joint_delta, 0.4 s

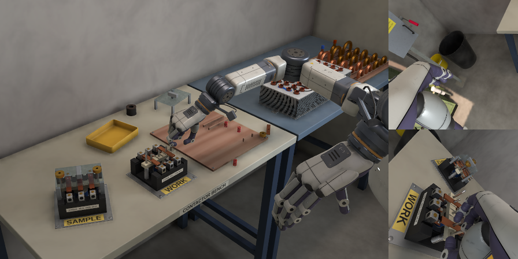R joints 102 65 -103 95 77 -42 9, 652 -346 91, 24 -10 -97, 89 42 18, 15, tips 17 26 106, 17 68 108, 6 44 74, -10 40 66, -22 40 59. L joints 129 57 -84 88 91 -98 31, 526 337 390, 0 0 -100, -100 0 0, 96, tips 15 12 123, 21 -106 124, 4 -106 125, -13 -107 122, -28 -104 102. Torso joints 556. Base. Camera 836 896 904, -16 -84 -51, -99 17 3

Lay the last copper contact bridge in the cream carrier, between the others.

R499674513670410439633500t500500500i500500500m500500500r500500500l501499501 B500500500
